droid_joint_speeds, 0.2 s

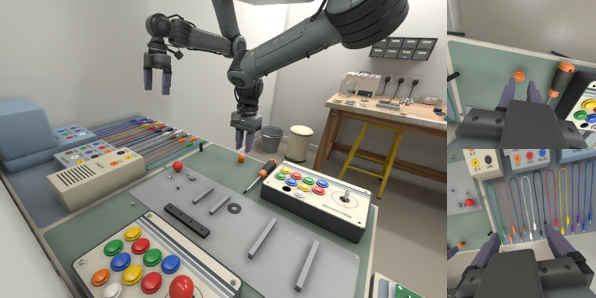R joints -31 -6 8 136 8 -95 -19, 275 -290 223, 17 0 -99, 0 -100 0, 94. L joints 51 16 -117 103 -60 -44 -7, 188 57 65, 0 0 -100, 0 100 0, 27. Torso joints 653. Base. Camera 750 375 400, -71 -51 -48, -60 80 4

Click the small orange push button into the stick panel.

[0.00, 0.00, 0.00, 0.00, 0.00, 0.00, 0.00, 0.00, -0.03, -0.06, 0.01, -0.05, -0.02, -0.01, 0.03, 0.71, 0.000, 0.000, 0.000, 0.00]
